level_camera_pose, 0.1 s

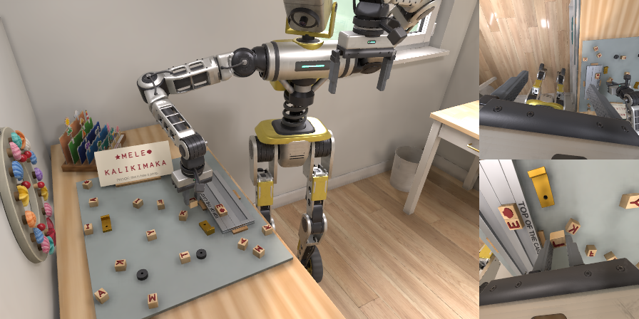R -146 687 834, -10 99 14, -84 -1 -54, 25. L 276 291 767, 0 100 0, -99 0 -16, 110. Base. Camera 766, 0 54 84, 100 0 0
R463672459490599514416499446025 L569573442500600500401500484110 B500500500

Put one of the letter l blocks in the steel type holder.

R474672464491598516412500452001
